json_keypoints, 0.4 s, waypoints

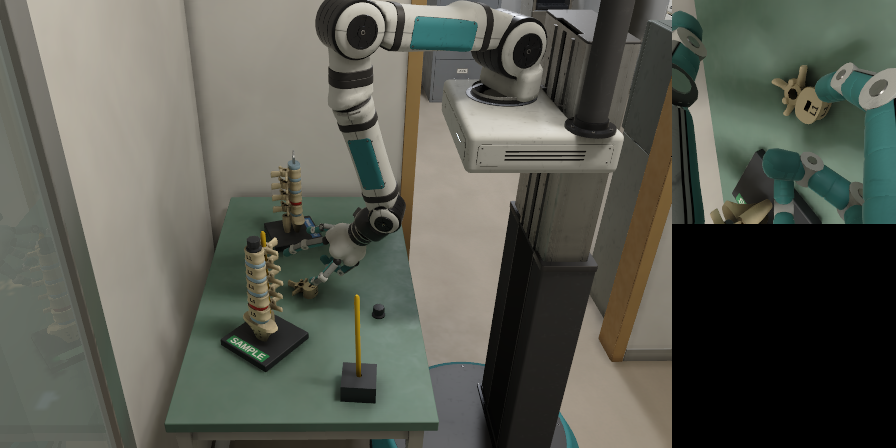R 444 28 840, 59 -32 -74, -25 80 -54, 83, tips 0 -93 146, 47 -15 146, -3 -5 117, -29 40 147, -84 -28 147. Base. Camera 396 1250 1679, 1 -86 -51, -100 -1 0
{"arm": {"points": [373.1, 66.1, 929.6, 456.6, -13.3, 868.1, 430.4, 69.2, 812.3], "thumb": [0.0, -93.1, 145.9], "index": [46.7, -15.1, 146.5], "middle": [-3.2, -4.7, 117.4], "ring": [-29.3, 40.1, 147.0], "little": [-84.0, -27.7, 146.9]}, "base": [0.0, 0.0, 0.000]}

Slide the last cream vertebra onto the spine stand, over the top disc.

{"arm": {"points": [399.2, 50.1, 880.3, 482.9, -32.8, 820.5, 455.9, 56.2, 761.1], "thumb": [0.0, -93.2, 145.9], "index": [46.3, -14.8, 146.4], "middle": [-10.6, -14.6, 97.9], "ring": [-29.0, 39.9, 146.9], "little": [-85.8, -28.0, 146.2]}, "base": [-0.4, -0.5, 0.000]}
